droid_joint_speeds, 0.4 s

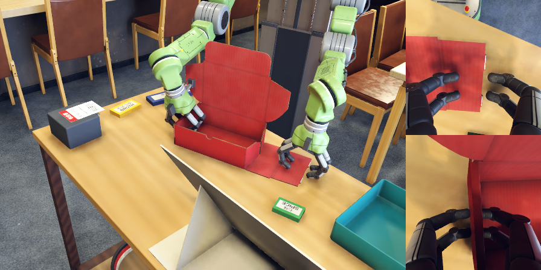R joints -6 14 29 44 141 131 48, 487 -112 18, -30 12 -95, -1 99 13, 6, tips 18 -11 128, 18 11 127, -18 11 126, -18 -11 125. L joints 11 -5 30 70 145 119 43, 470 254 4, 0 -9 -100, -6 99 -9, 45, tips 19 30 130, 18 -31 131, -18 -31 131, -18 31 131. Torso joints 759. Base. Camera 1336 441 672, -72 -42 -56, -53 85 4

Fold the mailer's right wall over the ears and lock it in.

[0.00, 0.00, 0.00, 0.00, 0.00, 0.00, 0.00, 1.00, 0.000, 0.000, 0.000, 0.000, 0.000, 0.000, 0.000, 0.000, 0.000, 0.000, 0.000, 0.000, -0.06, 0.00, -0.03, 0.00, 0.02, -0.04, 0.08, 0.65, 0.000, 0.003, 0.002, 0.000, 0.007, -0.004, 0.000, 0.007, -0.002, 0.000, -0.008, -0.004, 0.000, 0.000, 0.000, 0.000]
